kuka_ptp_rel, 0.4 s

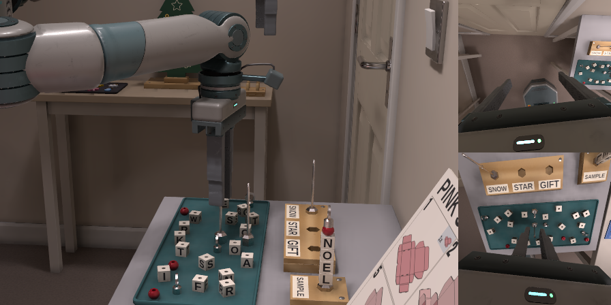R joints 74 66 -75 104 -96 92 -120, 559 -445 89, 0 0 -100, -39 -92 0, 26. L joints 109 7 -94 63 108 -97 57, 691 -4 314, 0 0 -100, 0 -100 0, 128. Torso joints 651. Camera 485 -1440 468, 8 95 -29, 100 -9 0

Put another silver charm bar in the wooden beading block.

R: PTP_REL {A1 -0.02, A2 -0.01, A3 -0.01, A4 -0.23, A5 0.10, A6 0.03, A7 -0.23}
R: GRIP(0.3)
